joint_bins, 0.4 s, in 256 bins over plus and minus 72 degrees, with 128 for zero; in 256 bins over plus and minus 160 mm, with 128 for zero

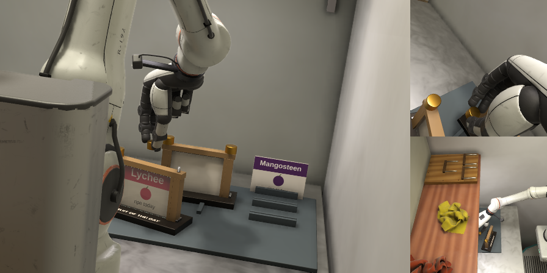R joints 11 11 114 48 36 -92, 651 9 161, 11 5 -99, 87 47 12, 16, tips 21 48 176, 34 86 178, 9 85 178, -14 61 79, -31 59 72. Torso joints 555. Base. Camera -702 -246 563, 96 11 -27, 14 -98 12

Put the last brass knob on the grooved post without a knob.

138 132 120 114 162 96 4 128 128 128 128 128 128 128 128 128 128 128 128 128 128 128 128 128 128 128
